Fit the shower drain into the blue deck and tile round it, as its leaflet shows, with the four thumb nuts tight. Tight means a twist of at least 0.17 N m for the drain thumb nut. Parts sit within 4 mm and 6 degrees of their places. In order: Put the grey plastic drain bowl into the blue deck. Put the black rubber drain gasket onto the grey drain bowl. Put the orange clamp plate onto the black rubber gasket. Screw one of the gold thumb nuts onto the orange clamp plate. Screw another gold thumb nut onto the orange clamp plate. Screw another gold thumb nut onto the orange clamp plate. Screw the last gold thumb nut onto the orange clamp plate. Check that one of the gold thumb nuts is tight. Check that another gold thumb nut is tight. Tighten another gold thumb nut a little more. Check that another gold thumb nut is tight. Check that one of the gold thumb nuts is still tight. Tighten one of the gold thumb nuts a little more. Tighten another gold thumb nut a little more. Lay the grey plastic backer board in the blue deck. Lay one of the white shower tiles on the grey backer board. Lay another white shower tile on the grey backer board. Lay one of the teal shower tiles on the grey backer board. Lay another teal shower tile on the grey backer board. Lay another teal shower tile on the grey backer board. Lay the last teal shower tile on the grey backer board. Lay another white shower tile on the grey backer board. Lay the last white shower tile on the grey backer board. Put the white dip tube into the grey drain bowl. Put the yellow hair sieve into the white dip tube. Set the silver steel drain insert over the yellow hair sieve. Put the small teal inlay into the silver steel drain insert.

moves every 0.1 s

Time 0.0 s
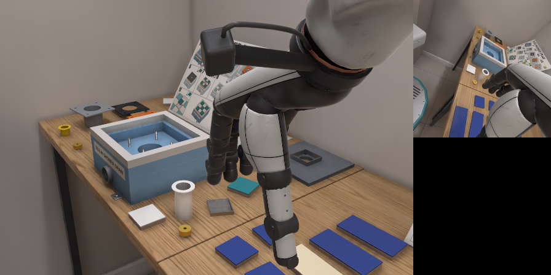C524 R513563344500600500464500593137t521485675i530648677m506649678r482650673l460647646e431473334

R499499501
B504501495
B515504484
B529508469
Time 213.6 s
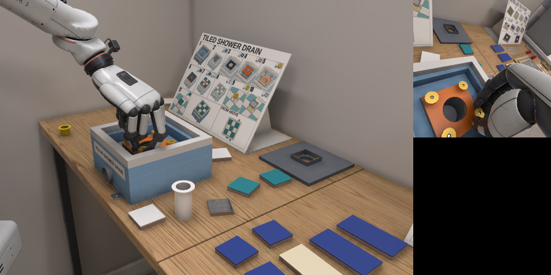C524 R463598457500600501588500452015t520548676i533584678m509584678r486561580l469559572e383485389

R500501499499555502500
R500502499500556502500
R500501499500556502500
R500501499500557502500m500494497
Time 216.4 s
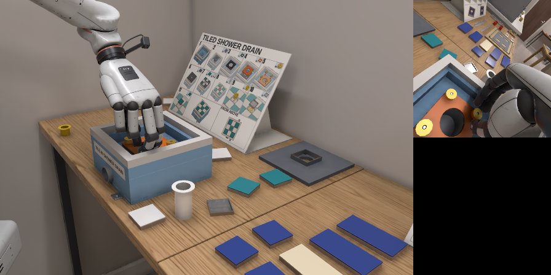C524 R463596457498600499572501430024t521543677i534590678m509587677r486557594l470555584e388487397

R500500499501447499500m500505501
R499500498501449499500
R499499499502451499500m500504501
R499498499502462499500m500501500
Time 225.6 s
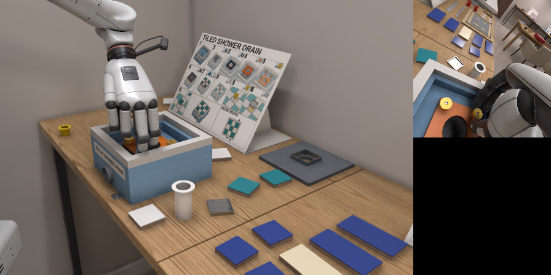C524 R463597457498600500547501412025t521543677i534590678m509589678r486558592l469556583e393489404

R500499499500445498500l501500501
R500499499501445499500m501504501
R499500498501448499500m501506502
R499500498502449499500m501506502
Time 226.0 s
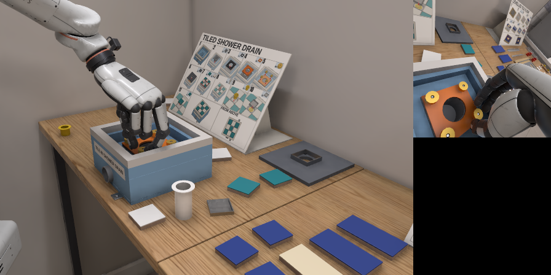C524 R463597457498600499593501463025t521543677i534590678m509588677r486558593l470556584e381485384

R499499499502455499500
R499498499502468499500m499500500
R499498500501478499500l500500501
R500499500501481499500m499498499r500499501
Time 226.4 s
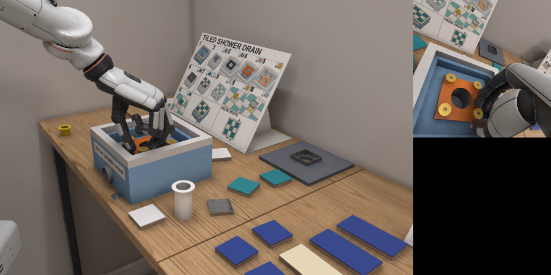C524 R463597457499600499597502524027t521543677i534590678m509592679r486558593l470556584e372486374

R500499499501482499500
R500499499501482500500
R500499500501483500500
R501499499501484500500
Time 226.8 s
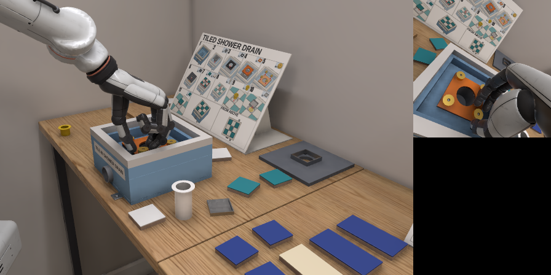C524 R463597457499600499587501550026t521543677i534590678m508591678r486557594l470556585e370486373

R500500499501485500500
R500500499501485500500
R500500499501485500500
R501499500501486500500
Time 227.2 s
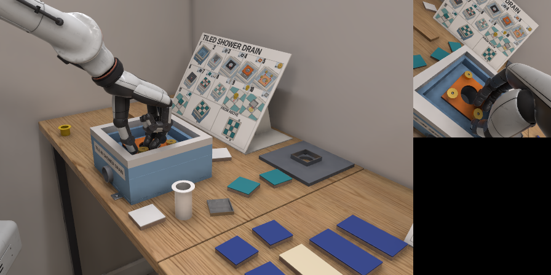C524 R463597456499600499573501569026t521543677i534590678m508591678r486557594l470556585e369486374

R500499500500485500500
R500500500500485501500
R500500500501483501500
R500500500501480501500
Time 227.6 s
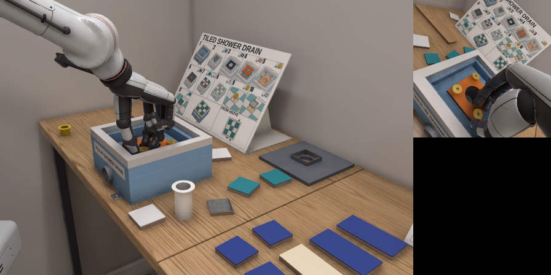C524 R463597456499600499554501584026t521543677i534590678m508591678r486557594l470556585e371486377

R500499500501478500500
R500500500500478500500
R500500500500478501500
R500501499500472501500
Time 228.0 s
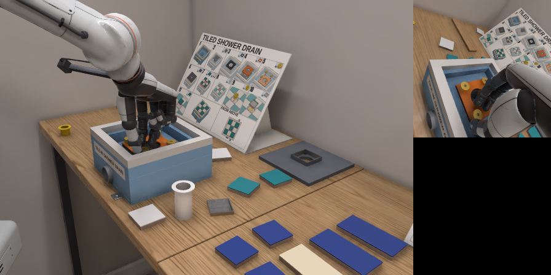C524 R463596457500600500524500597026t521543677i534590678m508591678r486557594l470556585e378485381

R500501499500464501500
R500500499500459501500
R500500500499453501500
R500501499499449502500
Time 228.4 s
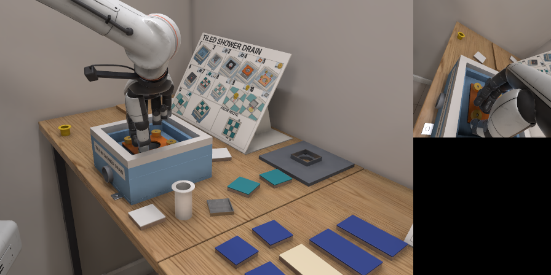C524 R463596457501600501464500593026t521543677i534590678m508591678r486557594l470556585e394487389

R501504499499445502500
R502506499498449502500t500504500i500496500m500498500
R501506499498467502500t500506500i500494500m500495500
R500504499t500506500i500494500
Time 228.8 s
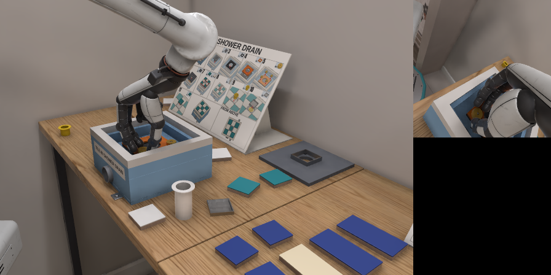C524 R464598457500600502413499549021t521546677i534587678m508589678r486557594l470556585e411493399

R499502498498499501500t500505500i500494500m500495500
Rt500500499i500499499m500495500
Rt501508497i499495498m500498499r500501499l500500499
Rt502515495i498493497m500496497r500500496l501500496
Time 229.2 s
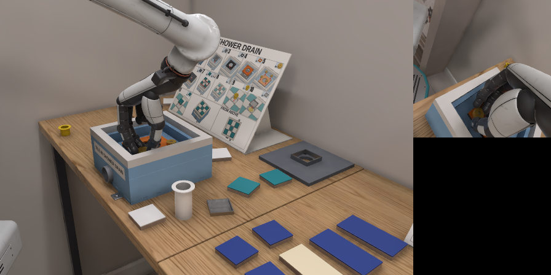C524 R464598456499600500413499549017t520547677i534585678m508584678r486557594l470556585e412493400

R499500499500504500500
R498500500500522500500r500500496l501501496
R498500500500543500500t503514496i499493498m500495498r500500496l501501496
R497499500500553500500t503516495i499492497r500500496
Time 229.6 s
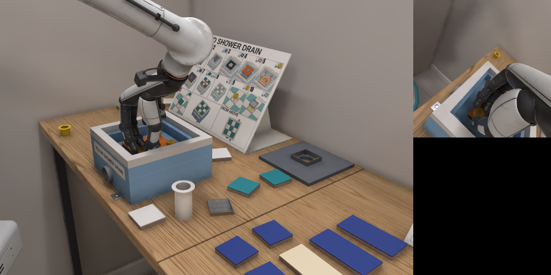C524 R464599456499600499433500574014t521549676i534584678m509584677r486557589l470556580e406490395

R497499500501553499500t503518495i498491497m500494498r500501496l501501497
R497500500501549498500t503519494r500501496l500501497
R498499500501546498500r500501496l500501497
R498499500501540498500r499501496l500501497
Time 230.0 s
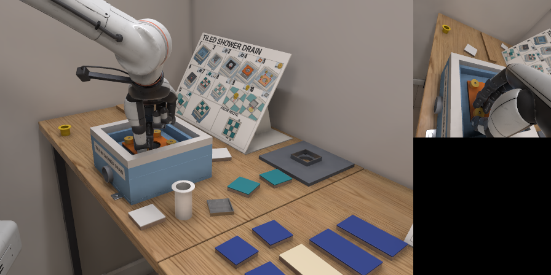C524 R464599456498600499501501600014t521549676i534584678m509584677r487558584l470558576e387486385

R498500500501531498500
R498500501501526498500r499502498l500501498
R498500500500525499500
R498500500499523499500
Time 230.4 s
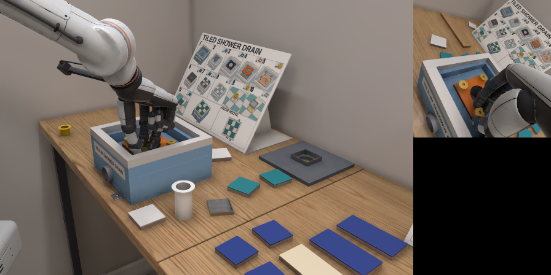C524 R463599456498600500539501592014t521549676i534584678m509584677r486559581l469559573e375485380

R499500501500519499500m500493497r500502498
R499500501500516499500
R499500501500515499500
R499500501499514499500
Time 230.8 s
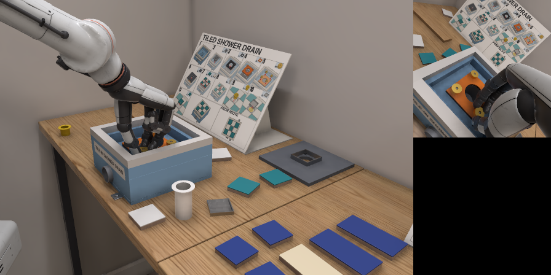C524 R463599456498600500566501576014t521549676i534584678m509584677r486561580l469559573e371486376

R499500501499514499500
R499500501500514499500
R499500501500514500500
R499500501499515500500
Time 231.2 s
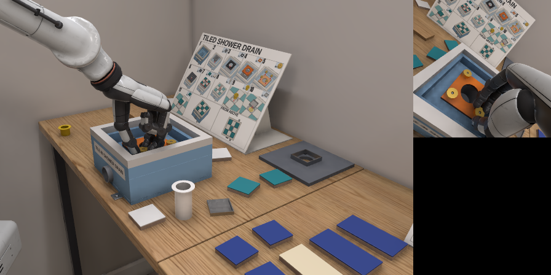C524 R463599456499600501580501560014t521550676i534584678m509585677r486561579l469559573e369486374

R499500501499515500500
R499500501500515500500
R499500501500516500500
R499500501499516500500
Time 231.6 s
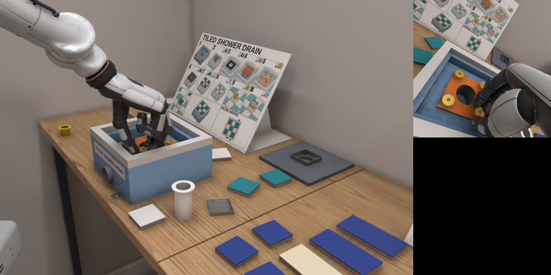C524 R463599456498600501592501539014t521550676i534584678m509585677r486561579l469559573e370486373

R499500501499516500500
R500500501499517500500
R500500501499524500500
R500500501499534500500
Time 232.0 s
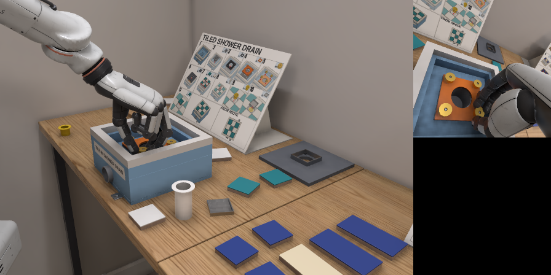C524 R463599456499600501599501512014t521550676i534584678m509585677r486561579l469559573e374486376

R500500501499541500500
R500500501499546500500
R501500501498550501500
R501500500498553501500
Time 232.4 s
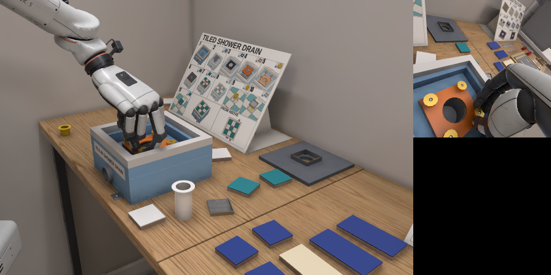C524 R463598457501600500585500447014t520550676i534584678m510585678r486561579l469559573e385486391

R501501499500555502500
R501501499502557502500
R501501499502556502500
R501500498501554502500
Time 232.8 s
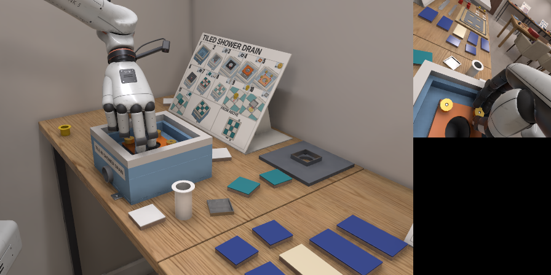C524 R463599457501600500520500402014t520550676i534584678m509585678r486561579l469559573e398492410

R500500498500550502500t503512497i499493498m499494497
R500498499500530502500t502504499i500498499m500498499
R499496499t502500500i500501500m500499500
R498496499t503499500i499503500m501500500
